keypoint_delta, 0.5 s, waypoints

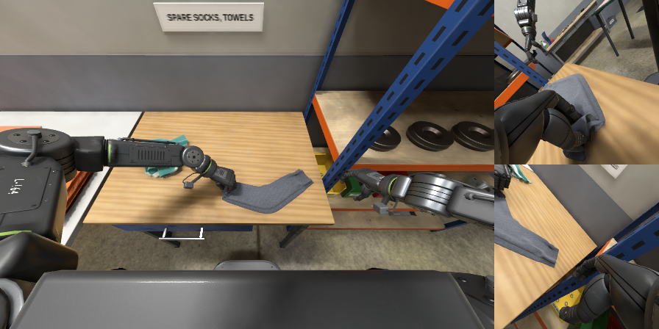R 330 477 237, -1 100 5, -26 -5 96, 50, tips 12 8 104, 20 71 105, 6 71 105, -9 34 56, -18 33 50. L -71 571 281, 7 100 -1, -98 7 18, 3, tips 12 -24 105, 19 -40 105, 5 -41 104, -8 -34 52, -18 -33 47. Base. Head 0 55. Camera 1405, 0 82 57, 100 0 0

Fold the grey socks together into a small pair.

R500500500502500496499500505t500500500i500500500m500500500l500500500 L502504499504499499495499500t503474490i497509496m499509495r500499498l500500499 B500500500 E499500
